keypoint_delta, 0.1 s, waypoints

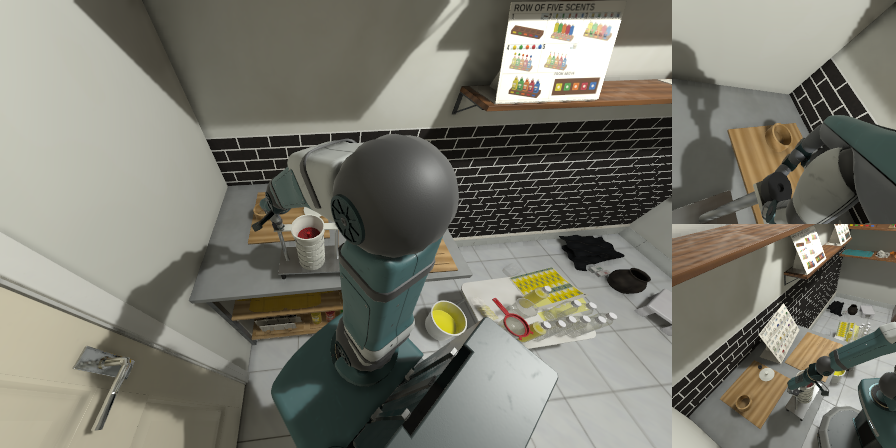R -189 537 472, 4 100 4, -62 0 79, 14, tips 11 26 124, 16 66 125, 7 44 66. Base. Head -39 49. Camera 1598, 0 75 66, 100 0 0

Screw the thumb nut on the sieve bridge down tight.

R514499509464500494487500476t509520494i502483495m500500497 B499500500 E502501
